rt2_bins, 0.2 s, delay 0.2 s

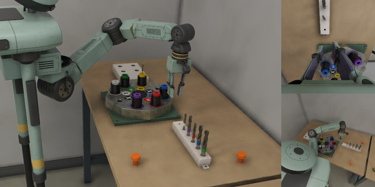R 658 -216 160, -2 1 -100, -98 18 2, 26. Base. Camera -100 -1281 787, 44 78 -44, 88 -46 5

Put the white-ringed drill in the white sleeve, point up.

0 127 109 120 128 128 128 200 128 128 128
